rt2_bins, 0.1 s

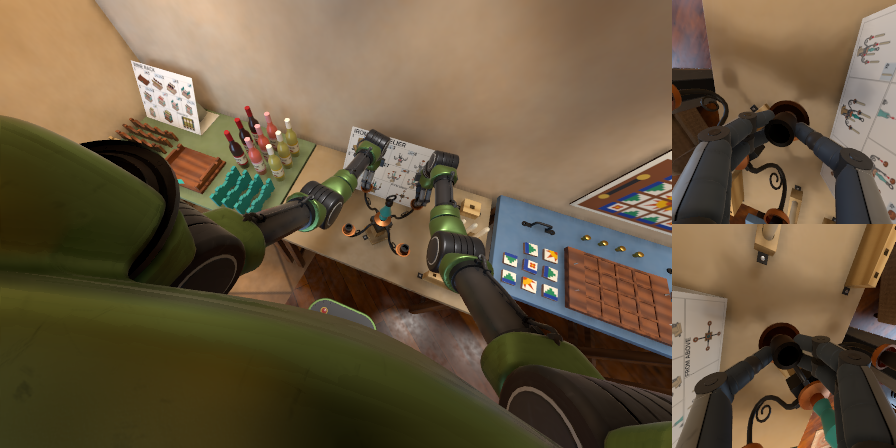R 676 -112 1010, -28 -10 -96, -89 -34 29, 20, tips 0 -19 144, 12 19 146, -12 18 146. L 677 116 1010, -29 1 -96, 96 -1 -29, 21, tips 0 19 144, 12 -18 146, -12 -21 146. Base. Camera 93 23 1827, 39 16 -91, 38 -92 0

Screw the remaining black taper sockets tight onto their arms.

0 128 128 128 128 128 128 212 128 112 134 128 143 133 128 142 133 128 128 128 128 128 128 211 128 145 135 128 113 133 128 113 133 128 128 128
